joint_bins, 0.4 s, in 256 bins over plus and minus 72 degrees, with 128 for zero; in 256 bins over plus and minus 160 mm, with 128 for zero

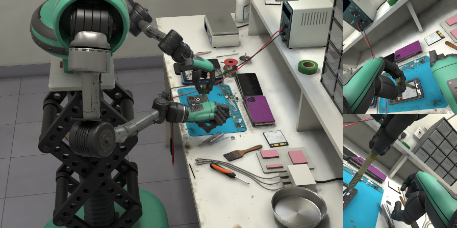R joints -7 32 -49 108 112 50 -86, 398 -94 815, 62 1 -79, 79 2 62, 16, tips 17 25 106, 17 68 107, 6 44 74, -10 41 66, -21 39 60. L joints 29 22 -69 119 -5 -104 82, 355 8 889, 2 0 -100, -96 -27 -2, 5, tips 15 -38 124, 24 -57 125, 6 -58 124, -10 -43 56, -22 -42 51. Torso joints 340. Base. Camera 75 -1509 1888, 9 81 -58, 99 -12 -1

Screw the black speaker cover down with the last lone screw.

128 128 128 128 128 128 128 42 128 128 128 128 128 128 128 128 128 128 128 128 128 128 128 131 139 128 134 140 147 109 0 128 128 128 128 128 128 128 128 128 128 128 128 128 128 128 128 128 128 128
